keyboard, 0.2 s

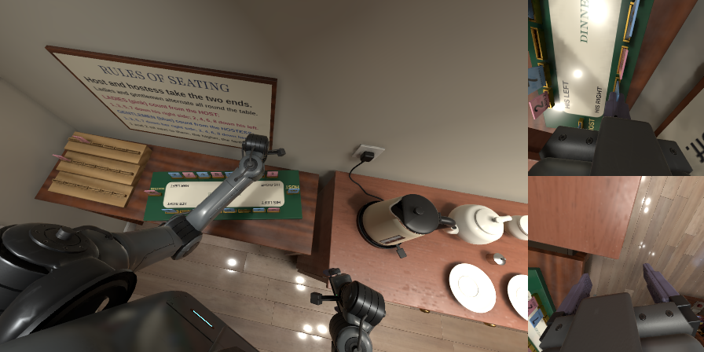R 221 737 -92, 0 100 0, 23 0 -97, 94. L -23 787 338, 0 100 0, -1 0 100, 2. Base. Camera 1674, 0 93 37, 100 0 0

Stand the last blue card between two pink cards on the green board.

L> f4 w1 x2
